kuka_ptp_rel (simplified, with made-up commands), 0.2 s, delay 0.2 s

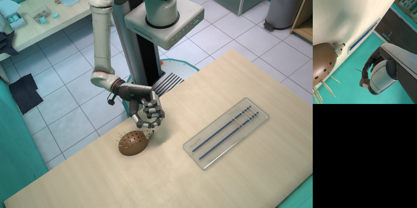R joints 78 41 115 64 95 78, 443 -481 132, 85 -52 -4, 51 84 -18, 0, tips 24 58 155, 27 73 157, 9 62 101, -14 57 90, -30 56 81. Torso joints 520. Base. Camera 821 -728 954, -44 34 -83, 73 68 -11

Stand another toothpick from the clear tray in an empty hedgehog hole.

GRIP(0.6)
